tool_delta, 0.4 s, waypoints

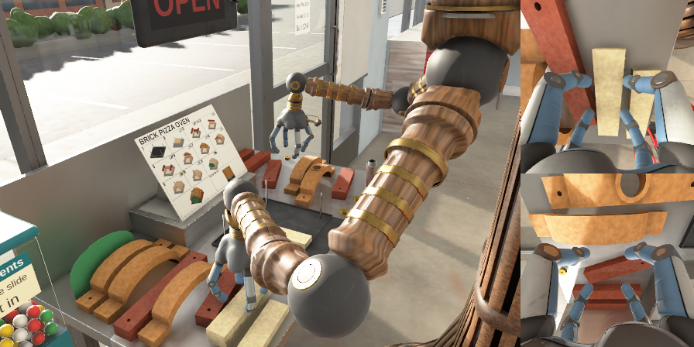R 101 654 1589, -9 99 5, -96 -7 -25, 92, tips 0 -56 179, 56 0 179, 0 56 179, -56 0 179. L -69 727 815, -3 100 2, 97 3 25, 84, tips 0 52 179, 52 0 179, 0 -52 179, -52 0 179. Base. Camera 787, -2 43 90, 100 4 0

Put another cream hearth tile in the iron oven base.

R500500500500500500501t500500500i500500500m500500500r500500500 L499501517500500500499t500499500i500500500m500500500r500500500 B500500500
